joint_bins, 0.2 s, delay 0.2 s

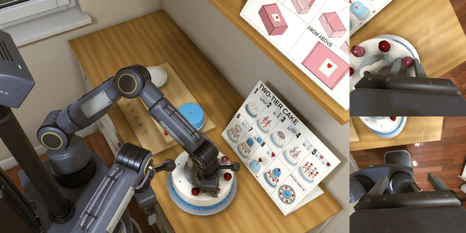R joints -38 -24 -2 123 -17 93 37, 200 -201 332, 0 0 -100, 0 -100 0, 110. L joints -30 64 22 76 -47 52 32, 474 -179 113, 18 -15 -97, -63 -77 0, 34. Torso joints 588. Base. Camera 95 -614 1238, 28 55 -78, 88 -47 -1

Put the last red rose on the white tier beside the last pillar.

128 128 128 128 128 128 128 255 128 123 130 127 131 133 126 78 128 128 128 128
